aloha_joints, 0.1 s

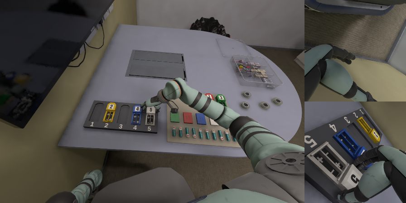R joints 33 42 -31 106 -138 79 130, 455 -137 783, 1 -1 -100, 34 94 0, 54, tips 13 6 105, 18 73 105, 3 72 105. L joints 24 1 -1 11 11 -89 1, 109 304 468, -80 60 -5, 9 19 98, 81, tips 13 10 103, 18 -89 104, 3 -90 105. Torso joints 214. Base. Head -17 46. Camera 151 -25 1326, 54 -21 -81, -29 -96 5
[0.426, 0.016, -0.015, 0.191, 0.188, -1.547, 0.011, 1.00, 0.013, 0.010, 0.103, 0.018, -0.089, 0.104, 0.003, -0.090, 0.105, 0.579, 0.741, -0.546, 1.858, -2.401, 1.385, 2.263, 0.67, 0.013, 0.006, 0.105, 0.018, 0.073, 0.105, 0.003, 0.072, 0.105, 0.214, 0.000, 0.000, 0.000, -0.300, 0.799]

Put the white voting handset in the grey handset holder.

[0.426, 0.016, -0.015, 0.191, 0.188, -1.547, 0.011, 1.00, 0.013, 0.010, 0.103, 0.018, -0.089, 0.104, 0.003, -0.090, 0.105, 0.588, 0.746, -0.544, 1.868, -2.401, 1.396, 2.271, 0.68, 0.013, 0.006, 0.105, 0.018, 0.074, 0.105, 0.003, 0.074, 0.104, 0.214, 0.000, 0.000, 0.000, -0.299, 0.799]
